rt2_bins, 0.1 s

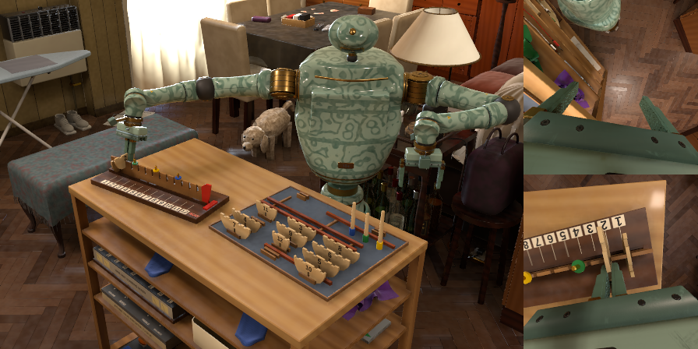R 263 -791 92, 27 -14 -95, -46 -89 0, 6. L 371 235 95, 0 0 -100, 0 100 0, 110. Base. Camera 2096 -95 1016, -88 -10 -47, -11 99 -1

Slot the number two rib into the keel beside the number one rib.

0 130 128 129 128 128 128 254 128 128 128 128 128 128 0 128 128 128
